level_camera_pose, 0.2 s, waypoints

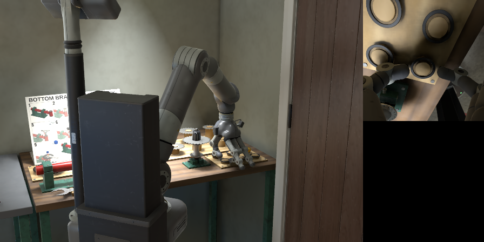R 180 668 1821, 0 100 0, 62 0 -79, 46, tips 0 -36 158, 30 123 159, 0 34 160, -30 125 156. Base. Camera 683, 0 26 96, 100 1 0
R545667705500600500562500421046t500500500i500500500m500500500r500500500 B500500500

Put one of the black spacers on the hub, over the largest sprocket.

R545667705500600500562500421044t500501500i500502498m500498500
